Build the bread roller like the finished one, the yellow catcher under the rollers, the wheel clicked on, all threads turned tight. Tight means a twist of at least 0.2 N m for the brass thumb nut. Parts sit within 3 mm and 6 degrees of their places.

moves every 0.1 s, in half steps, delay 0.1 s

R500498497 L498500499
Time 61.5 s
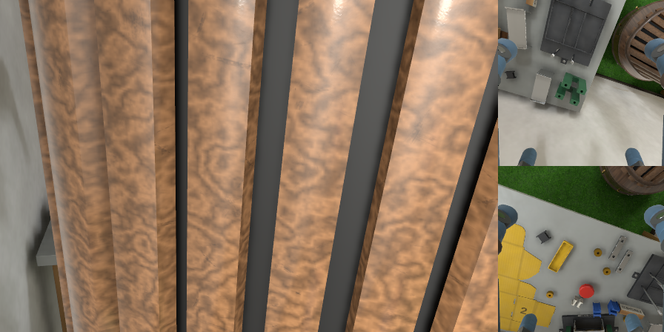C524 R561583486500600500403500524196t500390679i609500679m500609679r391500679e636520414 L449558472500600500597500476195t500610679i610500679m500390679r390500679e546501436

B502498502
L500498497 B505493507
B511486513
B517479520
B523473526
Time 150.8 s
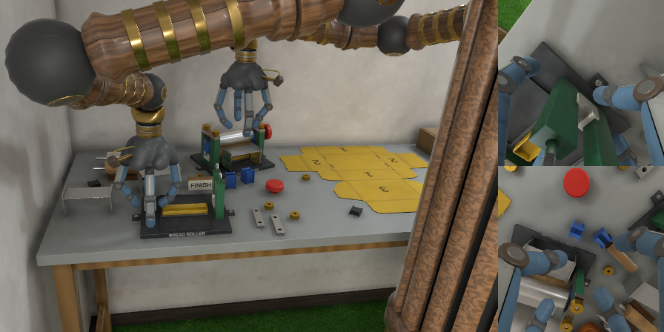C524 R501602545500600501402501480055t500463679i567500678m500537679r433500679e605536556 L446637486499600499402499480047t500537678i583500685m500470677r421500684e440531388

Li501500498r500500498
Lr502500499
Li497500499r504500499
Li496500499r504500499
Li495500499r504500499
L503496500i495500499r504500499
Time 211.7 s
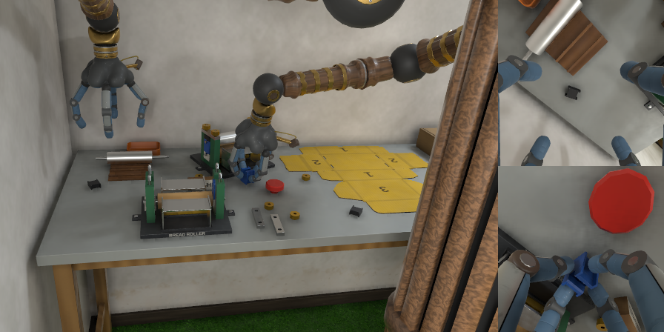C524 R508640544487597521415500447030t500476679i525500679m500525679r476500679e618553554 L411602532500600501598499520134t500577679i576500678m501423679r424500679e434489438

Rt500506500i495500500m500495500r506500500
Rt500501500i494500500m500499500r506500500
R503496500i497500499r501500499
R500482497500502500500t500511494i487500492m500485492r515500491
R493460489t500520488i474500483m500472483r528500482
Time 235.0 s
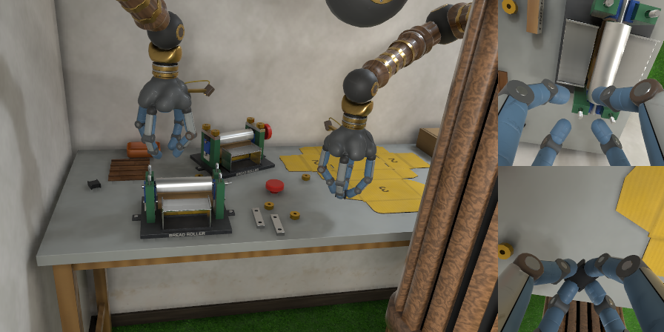C524 R565628503500600500594500465022t500480678i520500679m500521678r481500679e637526570 L449604499498600499596501473045t500532679i533500679m500467679r467500679e435477413

R388458485500476500500 L404528548502452501500t500499500i498500500m500501500r502500500e490544531
R389456486500476500500 L409544544502454501500t500497499i496500498m500504498r504500498e489558538
R392456486500476503500 L413554542502454501500t500503502i503500502m500497502r497500502e491564542
R391458485500476503500 L414560541502454501500t500502501
R391458485499478502500 L414560541503456503500
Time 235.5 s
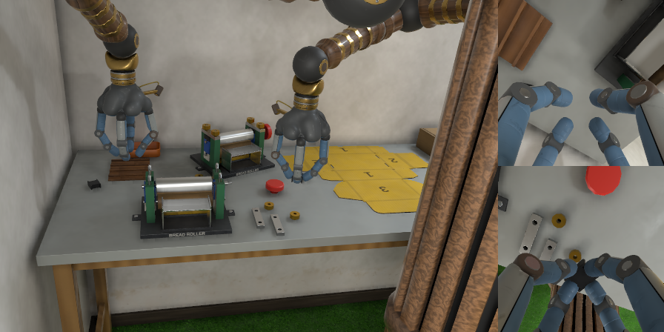C524 R533616499501600500599499488022t500480678i520500679m500521678r481500679e610519563 L423616512501600499598499518040t500530679i530500679m500470678r470500679e432492423

R389458486499478502500e417480460 L413560542503456503500
R389458486500476503500e419478457 L417562541500456503500
R389458486500476503500e417480450 L430566535500464503500
R393462485502476501500e422488446 L446566528500472503500
R402482487502478501500e429500444 L466554516502482504500
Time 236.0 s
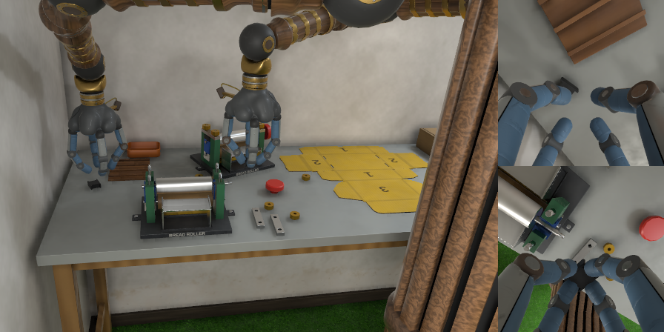C524 R502605495501600500599499511022t500480678i520500679m500521678r481500679e588513550 L401634522502600499585499552041t500531679i530500679m500470679r470500679e434511438

R418506489500482503500e440510448 L484536507502490504500
R450524492500490503500e459514461 L494516501
R477528497502496504500e478520477
R497520500502498504500
L504498501
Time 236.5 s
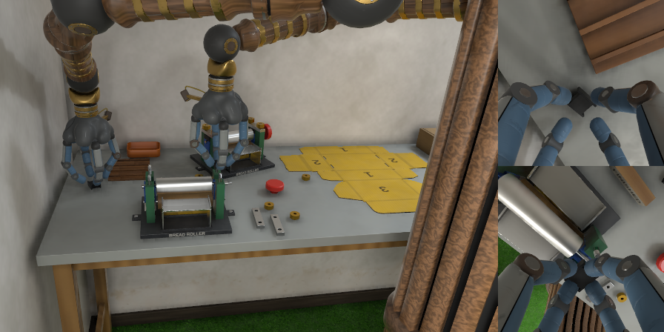C524 R488610494500600500598500520022t500480678i520500679m500521678r481500679e578516541 L398639523500600500583500556041t500531679i530500679m500470679r470500679e435516440

L503498500
R501498498
Ri504500500m500478487r496500500
hold
Ri507500502r493500502
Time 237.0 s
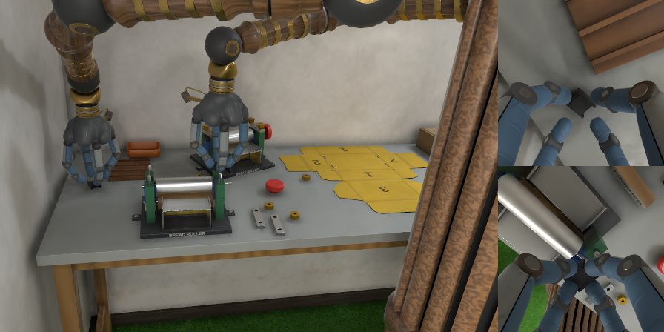C524 R488610494500600500598500520022t500480678i522500679m500521678r479500679e579516541 L398640523500600500583500556041t500531679i530500679m500470679r470500679e435516440

Ri510500504r490500504
Ri510500503r490500503
Ri510500503r490500503
Ri510500503r490500503
Ri510500503r490500503
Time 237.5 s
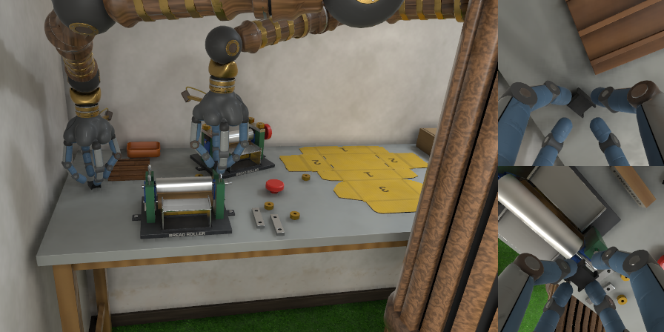C524 R488610494500600500598500520022t500480678i533500682m500521678r467500683e579516541 L398640523500600500583500556041t500531679i530500679m500470679r470500679e435516440

Ri510500503r490500503
Rr490500502
Ri510500502r490500502
Ri510500502r489500502
hold
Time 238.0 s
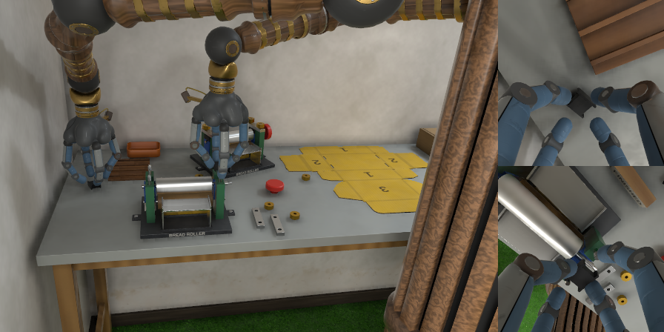C524 R488610494500600500598500520022t500480678i545500685m500521678r451500687e579516541 L398640523500600500583500556041t500531679i530500679m500470679r470500679e435516440

hold
hold
hold
R504496498
hold
hold
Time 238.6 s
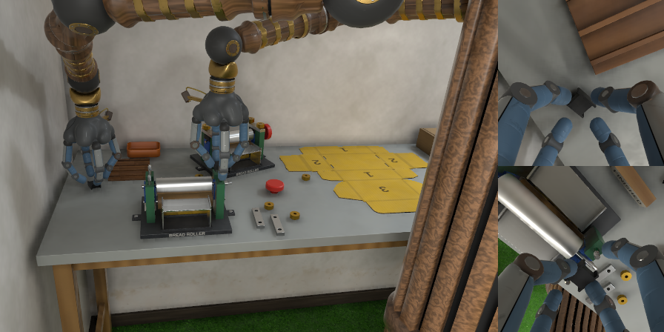C524 R488610494500600500598500520022t500480678i550500686m500521678r447500687e579516542 L398640523500600500583500556041t500531679i530500679m500470679r470500679e435516440

hold
R502510501497502500500 L501502498500498500500
R501522506496504502500 L501506498
R502522504 L504510498
R503518500 L506510499
R503512500 L504510498
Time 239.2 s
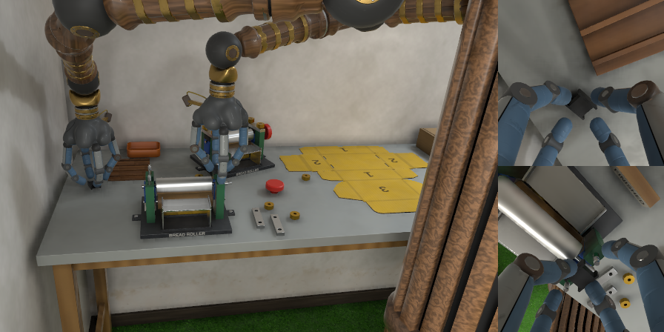C524 R488614494499600498598501518022t500480678i550500686m500521678r447500687e580519542 L398642523500600500582500557041t500531679i530500679m500470679r470500679e435518441

R503508500 L501508498
R504504498 L501504498
R503504497
R503504497
R503504497i511500501r489500501
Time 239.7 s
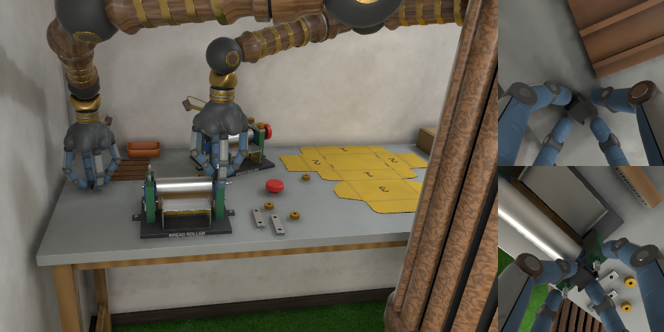C524 R488616495499600499598501518022t500480678i551500686m500521678r447500687e580521541 L398644523500600500582500557041t500531679i530500679m500470679r470500679e435519441

hold
Ri511500501r489500501
Ri511500500r489500500
Ri511500500r489500500
Rt500496499i504500499m500504500r496500499
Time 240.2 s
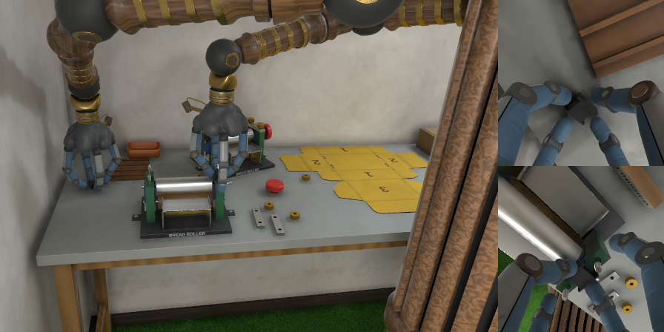C524 R488617494499600498598501519022t500480679i566500688m500521678r432500689e580521541 L398644523500600500582500557041t500531679i530500679m500470679r470500679e435519441

R503500500t500492501i504500499r496500499
Rt500492501i504500499m499504500r496500499
Rt500492501i504500499m499504500r496500499
Rt500492500i504500499m500504500r496500499
Rt500494499i504500498m500504499r496500498
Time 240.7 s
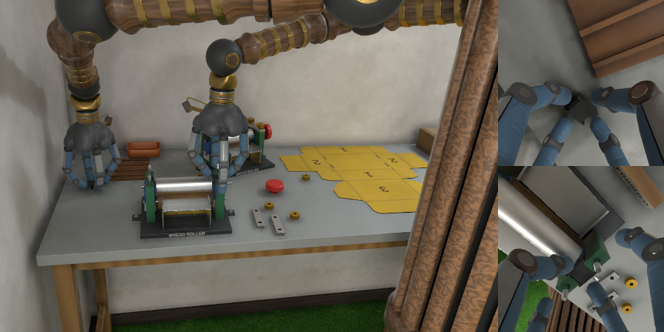C524 R488617494499600498598501518036t500471679i572500686m500526678r425500687e580521541 L398644523500600500582500557041t500531679i530500679m500470679r470500679e435519441

Rt500494498i504500498m501504499r496500498
Rt500494499i504500498m500505500r496500498
Rt500496501i504500498m500506501r496500498
Rt500499502m500507501r496500498
Rm500505501
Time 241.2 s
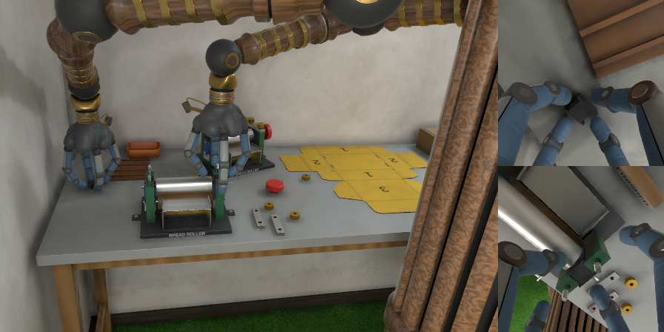C524 R488617494499600498598501519051t500462678i578500683m500533678r420500684e580521541 L398644523500600500582500557041t500531679i530500679m500470679r470500679e435519441

Ri499500499r500500499
hold
Ri498500499r502500499
Rt500500501i498500499r502500499
Ri497500499r502500499
R504500498i497500499r503500499
Ri497500499r503500499
Rt500500499i497500499r504500499
Ri497500499r504500499
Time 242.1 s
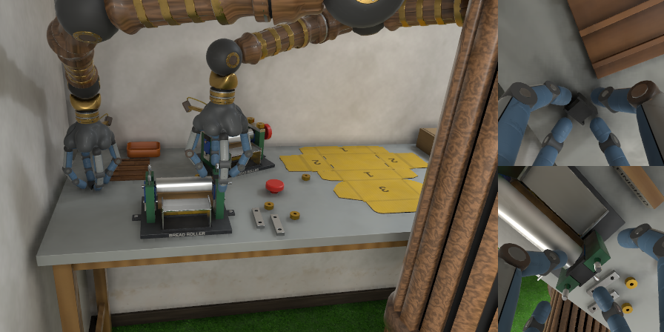C524 R488617494499600498598502518054t500463679i572500681m500537679r424500681e580521541 L398644523500600500582500557041t500531679i530500679m500470679r470500679e435519441

Rt500500498i497500499r504500499
R506490499i497500499r504500499 Lt500495500i495500500m500505500r505500500
R507474498i497500499r504500499e499484502
R519452495500504500500t500500501r504500499e504470511 Lt500495500i494500500m500505500r506500500
R542436490500508500500 Lt500495500i494500500m500506500r506500500
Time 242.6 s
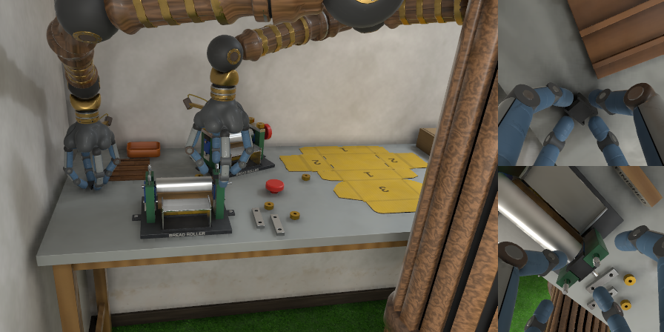C524 R490612494499600498598501517054t500463678i568500679m500537679r430500680e581517543 L398644523500600500582500557032t500526679i526500679m500474679r474500679e435519441

R571440483501514498500t500500501r502500499 Lt500495500i494500500m500505500r506500500
R598458475500520497500e543478538 Lt500495500i494500500m500506500r506500500
R609478471500522497500e549490538 Lt500499499i494500499m500501499r506500499
R604490474501520496500e544498531 Lt500498499i497500499m500503499r503500499
R583498478501516496500e529498521 Lt500492496i489500494m500512494r511500494
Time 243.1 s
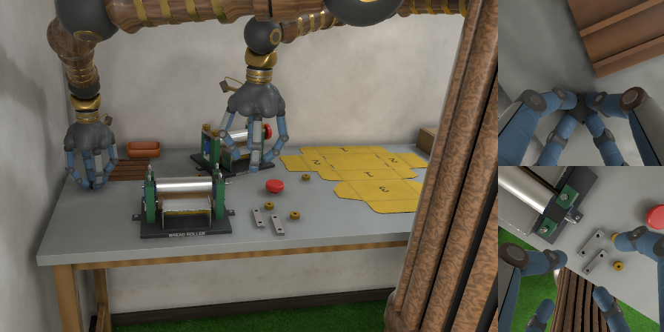C524 R514602488499600499600501500054t500463679i568500679m500537679r433500679e593511554 L398643523500600500582500557026t500522679i521500680m500477680r479500680e436519441

R558500483500512497500 Lt500486493i480500488m500521489r519500488e502506510
R535498490500508497500 L503488497t500483491i475500485m500525485r524500485
L507472495i476500485
L519454487500502500500m500524486
L532430477500506500500
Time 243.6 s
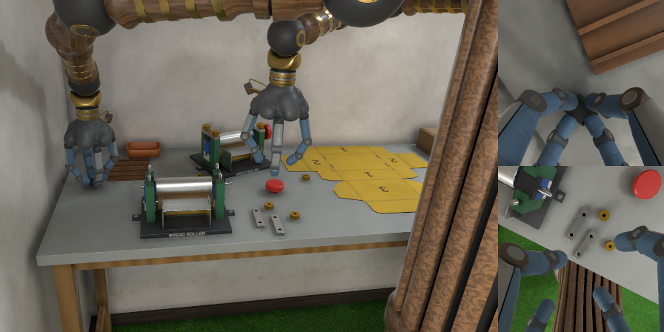C524 R522602486501600500600499494054t500463679i568500679m500537679r433500679e596511556 L401637522500600500583500556022t500520679i519500679m500479679r481500679e434514438

L547420461500512500500e487434450
L566424448500516500500e489426441
L578428440500518500500e494430438
L582432438500518497500e499434435
L582434438500518497500e504436439
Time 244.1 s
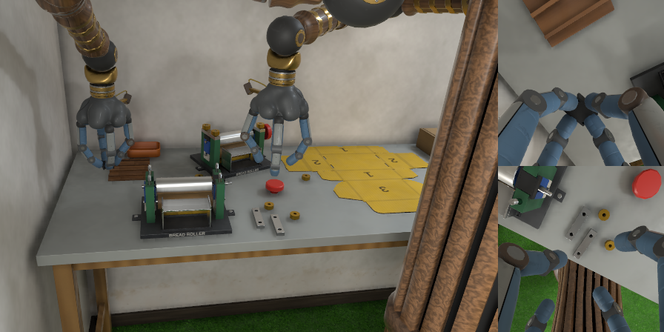C524 R522602486501600500600499494054t500463679i568500679m500537679r433500679e596511556 L417619509499600501590500544022t500520679i519500679m500479679r481500679e432493420

L582432438498518499500e507438444
L583436437497518497500e510442446
L585440435498520496500e513446446
L582462438500520497500e513460453
L574496445498516499500e507486467
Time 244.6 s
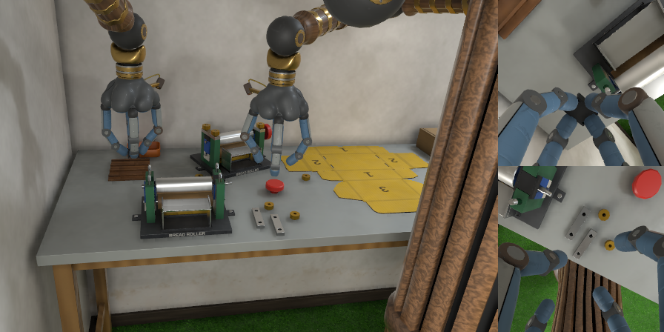C524 R522602486501600500600499494054t500463679i568500679m500537679r433500679e596511556 L441604490499600501597501525022t500520679i519500679m500479679r481500679e436475404

L556522458498512499500e500510484
L532532477e495520496
L513524490500504497500
L505510497
R504498498 L504500498
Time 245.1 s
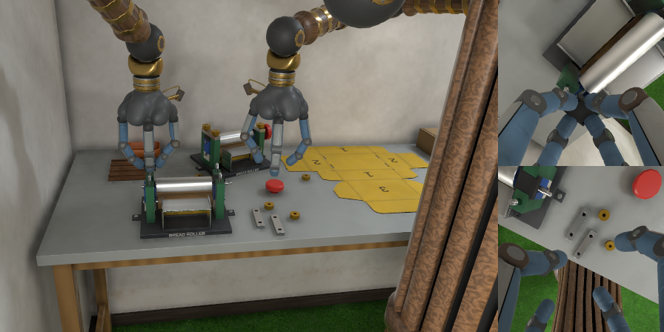C524 R522602486501600500600499494054t500463679i568500679m500537679r433500679e596511556 L447610486500600500598500520022t500520679i519500679m500479679r481500679e436478402

hold
hold
Li504500500r496500500
hold
Li510500504r490500504
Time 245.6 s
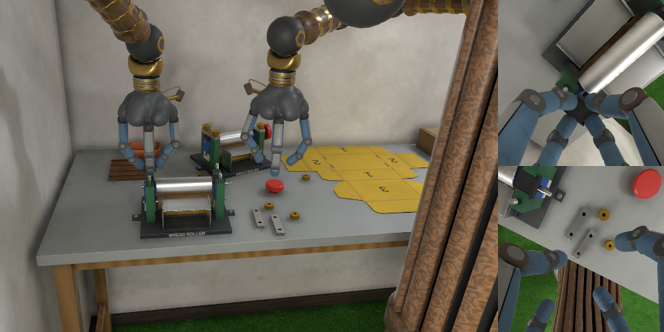C524 R522602486501600500600499494054t500463679i568500679m500537679r433500679e596511556 L447610486500600500598500520022t500520679i522500679m500479679r478500679e436478402

Li510500504r490500504
Li510500504r490500504
Li510500503r490500503
Li510500503r490500503
Li510500503r490500503
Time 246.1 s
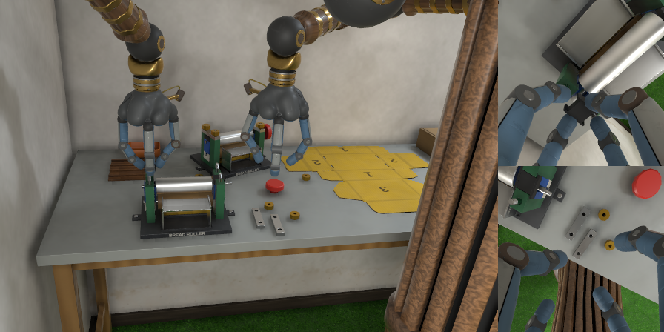C524 R522602486501600500600499494054t500463679i568500679m500537679r433500679e596511556 L447609486500600500598500520022t500520679i536500684m500479679r468500683e436478402

Li510500502r490500503
Li510500502r490500503
Li511500502r490500502
hold
L501498498
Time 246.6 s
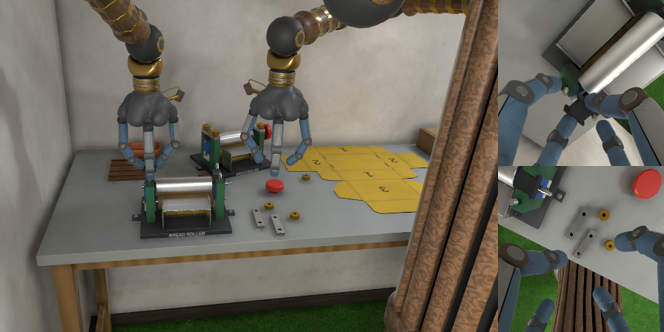C524 R522602486501600500600499494054t500463679i568500679m500537679r433500679e596511556 L447610486500600500598499520022t500520679i551500687m500479679r453500687e436478402

L501508498498498499500
L500520497
L501522498498498499500
L503516500
L503510500
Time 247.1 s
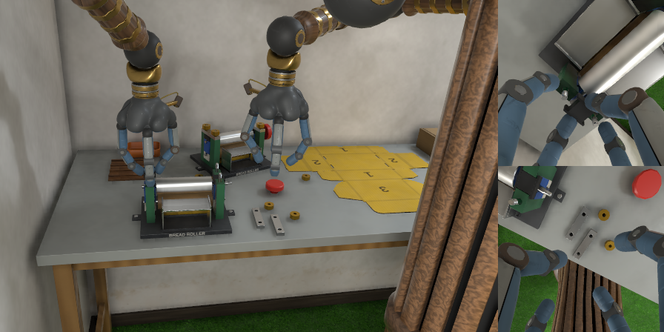C524 R522602486501600500600499494054t500463679i568500679m500537679r433500679e596511556 L447615486502600499598499522022t500520679i552500688m500479679r451500687e435482403

L501506498
L503504497
L504504498
L503504500
L503504500i511500501r489500501
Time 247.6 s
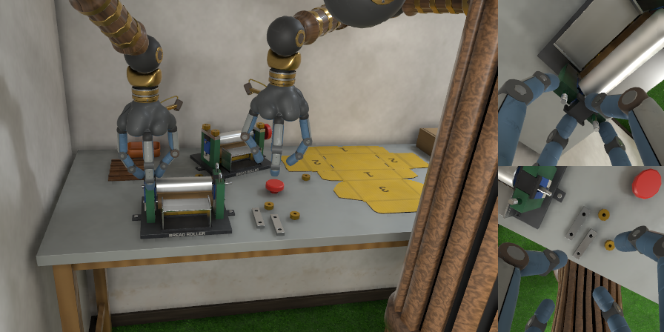C524 R522602486501600500600499494054t500463679i568500679m500537679r433500679e596511556 L446616486502600499598499522022t500520679i552500688m500479679r451500687e434483403

hold
Li511500501r489500501
Li511500500r489500500
Li511500500r489500500
Lt500503499i504500499m500498499r496500499
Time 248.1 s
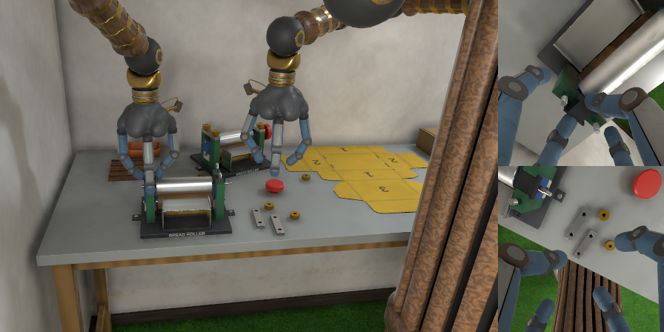C524 R522602486501600500600499494054t500463679i568500679m500537679r433500679e596511556 L447617486502600499598499522022t500521679i569500689m500479679r434500688e434484403

Lt500508501i504500499m500496500r496500499
Li504500499m500496500r496500499
Lt500507501i504500499m500496500r496500499
Lt500508500i504500499m500496500r496500499
Lt500508500i504500499m500496500r496500499
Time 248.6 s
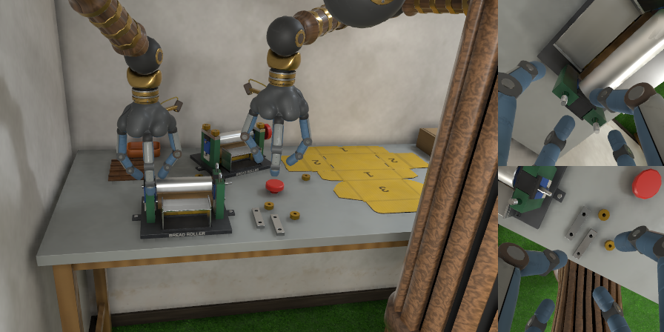C524 R522602486501600500600499494054t500463679i568500679m500537679r433500679e596511556 L447617486502600499598499522037t500531680i574500687m500474678r429500687e434484403

Lt500506499i504500499m500496500r496500499
Li504500498m500496499r496500498
Li504500498m500496499r496500498
Li504500498m500495500r496500498
Li504500498m500493501r496500498
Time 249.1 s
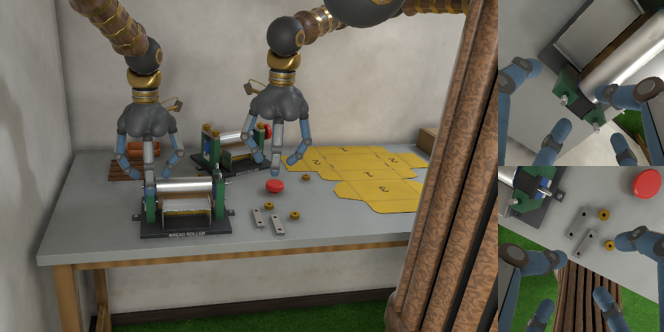C524 R522602486501600500600499494054t500463679i568500679m500537679r433500679e596511556 L447617486502600499598499522050t500537679i581500685m500467678r423500684e434484403

Li503500498
Li501500499r500500499
R504502498t500502500i497500500m500498500r503500500 L501496498i499500499
R505514497500508500500t500504500i491500500m500496500r508500500 L500484500i498500499r502500499
R508532496500516500500t500504500i488500500m500496500r512500500 L497466503i498500499r502500499e503478503
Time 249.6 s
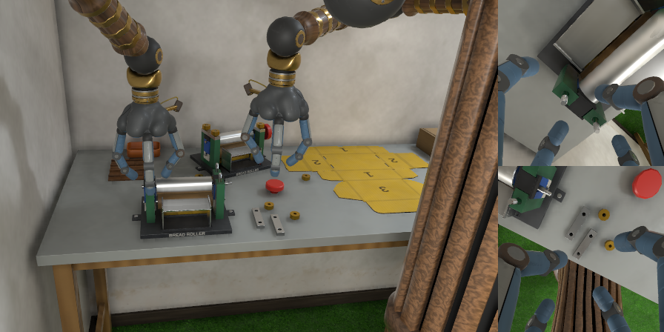C524 R523604486501600499599499490049t500466679i562500679m500534679r437500679e596512556 L446614486502600499598499522055t500537679i580500683m500463679r423500682e434483403

R512556495502526501500i488500500r512500500 L489448514i497500499r502500499e505466507
R515576494502538501500i488500500r512500500 L476438527502500501500i496500499r503500499e507464511
R519592492500546500500i487500500r512500500 L463448539i496500499r503500499e502482520
R519598492500548500500i487500500r512500500 L453466547500500503500i496500499r503500499
R518596491502544501500i487500500r512500500 L461484541i496500499r503500499
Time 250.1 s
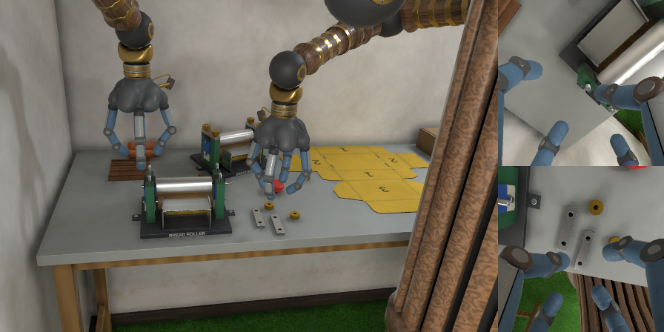C524 R526625484501600500590499457046t500467679i545500679m500533679r454500679e598527554 L438603494500600500598500522055t500537679i575500681m500463679r427500681e435475406

R514584493502534501500i487500500r512500500 L476492527i496500499r503500499
R511560493500520503500t500502500i497500499m500497499r502500499 L490494510i496500499r503500499
R508538496500510503500t500507497i493500496m500490496r507500496 Li496500499r503500499
R505518497t500500501i497500500m500500501r505500500 Li496500499r503500499
Rt500502499i493500499m500497499r506500499 L503498500i497500499
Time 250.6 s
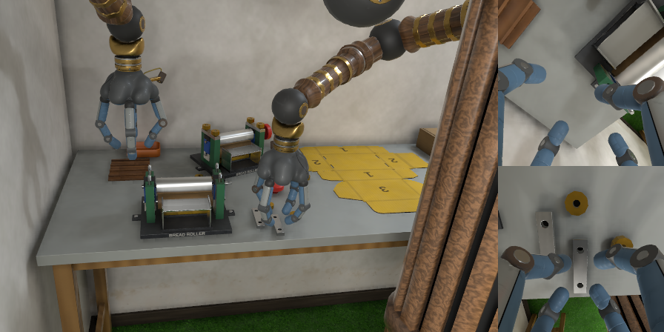C524 R528640483500600500581500441036t500471677i533500677m500527677r466500677e600538552 L434602498500600500598500522055t500537679i569500680m500463679r432500679e435476409

R502498501500500500500t500507497i487500495m500490495r512500496
R502498501t500498501i500500501m500503501r501500501
Rt500495502m500507503
R501504498
R500510500
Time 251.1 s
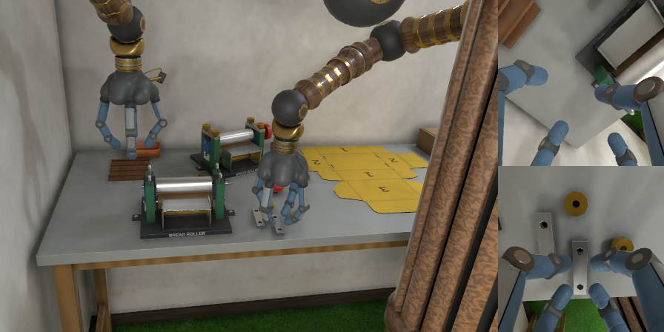C524 R528641484500600500581500441043t500469679i531500679m500531679r469500678e600539551 L434602498500600500598500522055t500537679i567500679m500463679r433500679e435477409

R500512500
R500510500
R501510498
R503510500
hold
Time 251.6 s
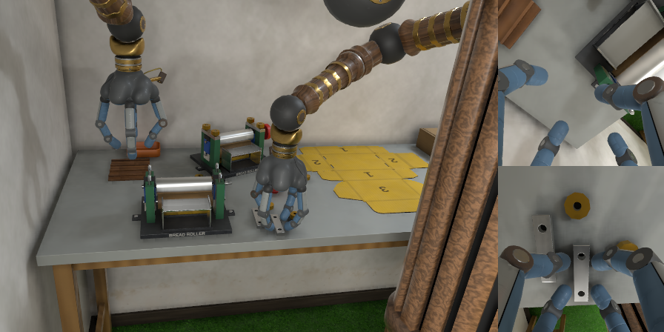C524 R527644484501600500581499441045t500468679i532500679m500532679r468500679e600540551 L434602498500600500598500522055t500537679i567500679m500463679r433500679e435477409

hold
R501500498500502500500t500502500i497500500m500497500r502500500
Rt500505500i495500500m500495500r505500500
Ri495500500m500495500
Rt500505500i495500500m500494500r505500500
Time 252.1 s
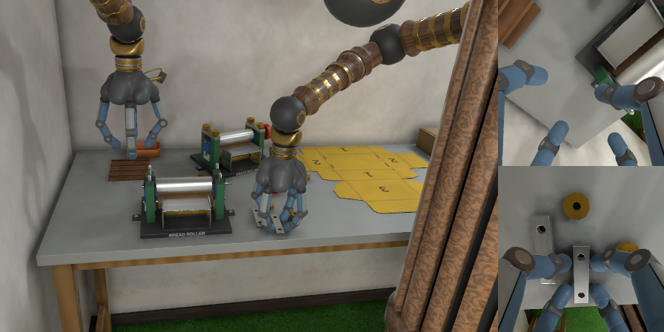C524 R527644484501600500580499440037t500472679i528500679m500528679r472500679e600541550 L434602498500600500598500522055t500537679i567500679m500463679r433500679e435477409

Rt500505500i495500500m500494500r505500500
Rt500502500i494500500m500497500r505500500
Rt500502499i496500498m500495498r504500498
R503500500t500506496i490500494m500489494r510500494
R501498498t500511494i485499491m499484491r515500491
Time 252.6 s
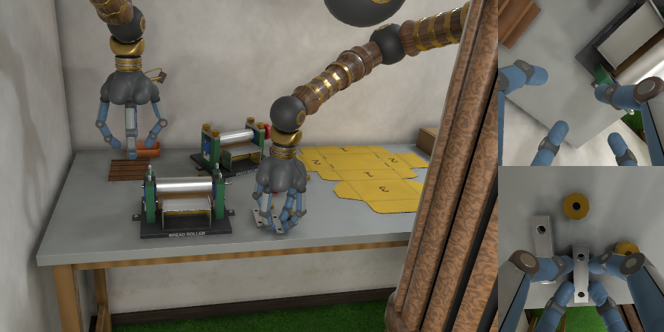C524 R527644484501600500580499440030t500475679i524501679m501524679r476499678e600541550 L434602498500600500598500522055t500537679i567500679m500463679r433500679e435477409

R501494498r514501492
R503488500t500508496i490496495m497490495r509503496e496490502
R503486500t500504498i491497496m497491496r508503496e493486502
R498480499i490497495m497490495r509504495e497490503
R493470499r510504495e495484503
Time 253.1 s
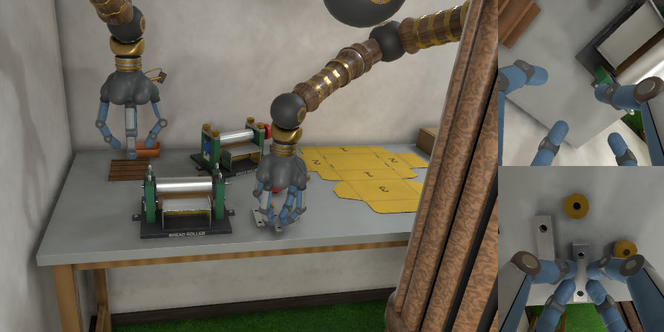C524 R527641484500600500580499440019t500480676i519503676m503518676r480496676e600538551 L434602498500600500598500522055t500537679i567500679m500463679r433500679e435477409

R478442505500498500500
R459414513t500505497
R439402517500498500500
R424404520500496500500
R414406522500496500500e451444481
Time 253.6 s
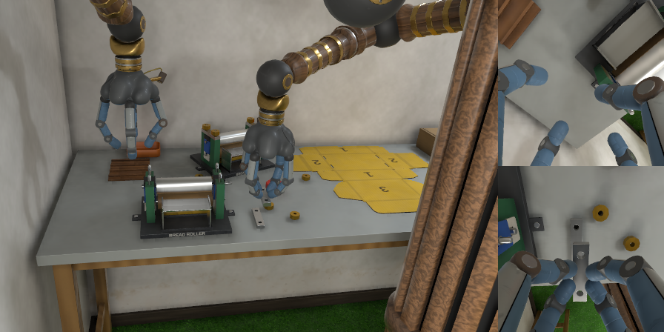C524 R513620488500600500581500442018t500480676i518504676m503518676r480496676e593527551 L434602498500600500598500522055t500537679i567500679m500463679r433500679e435477409

R413410524500496500500e448444475
R411432523e449460468
R417462522502496501500
R436494517
R464516509
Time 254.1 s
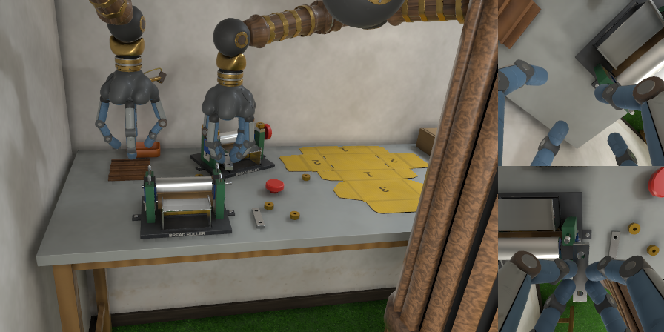C524 R490606494501600500583499445018t500480676i518504676m503518676r480496676e581518543 L434602498500600500598500522055t500537679i567500679m500463679r433500679e435476409

R486516504
hold
hold
hold
R505502497500496503500
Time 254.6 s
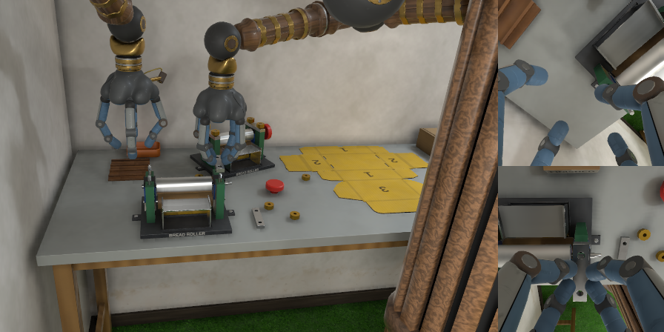C524 R488608494500600500583500445018t500480676i518504676m503518676r480496676e580519542 L434602498500600500598500522055t500537679i567500679m500463679r433500679e435476409

R505504497502494504500
R505504497
R504502498
R504502498
R503502500
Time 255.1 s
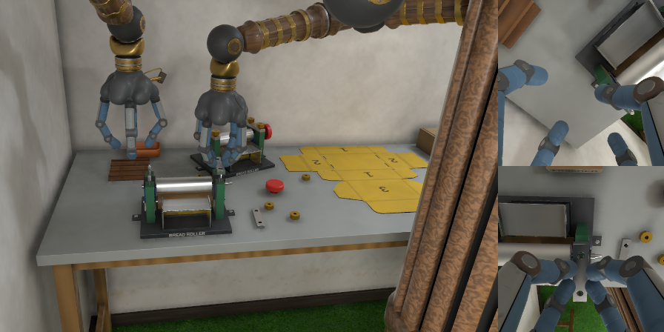C524 R488609494499600501585501447018t500480676i518504676m503518676r480496676e580520542 L434602498500600500598500522055t500537679i567500679m500463679r433500679e435477409

R503504500
R503504500
R504508498
R504512498
R503514497
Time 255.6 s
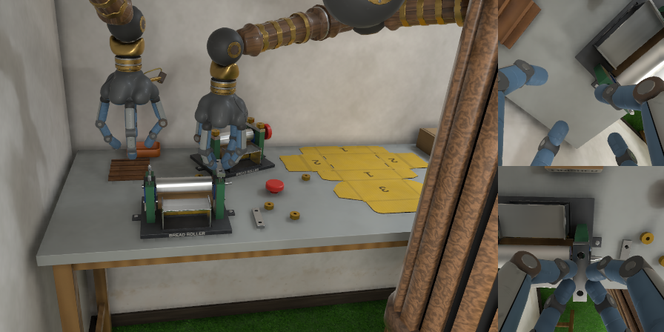C524 R489612494499600501585501447018t500480676i518504676m503518676r480496676e580521542 L434602498500600500598500522055t500537679i567500679m500463679r433500679e435477409

R501514498
R503514500
R503512500
R503506500
hold
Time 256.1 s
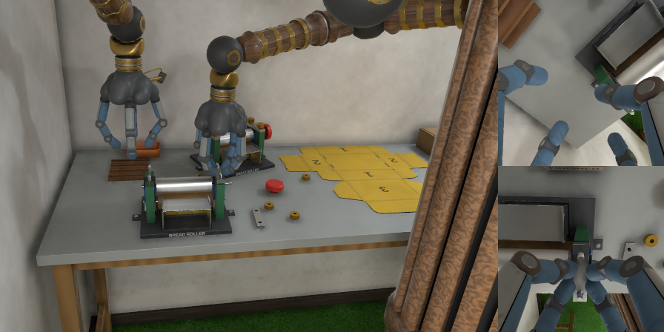C524 R488615494499600501585501447018t500480676i518504676m503518676r480496676e580524541 L434602498500600500598500522055t500537679i567500679m500463679r433500679e435477409

hold
Rr509504495 Lt500498500i497500500m500502500r503500500
Rt500501499i497496497m497497497r504504497 Lt500496500i492500500m500504500r508500500
Rt500494501i506496501m497507501r495504500 Lt500496500i488500500m500504500r512500500
Rt500489503i513496503m497513503r489504503 Li488500500m500504500r512500500
Rt500489503i514497504m497514504r488504503 Li488500500m500502500r512500500
R504496498m499509503 Li487500500r512500500
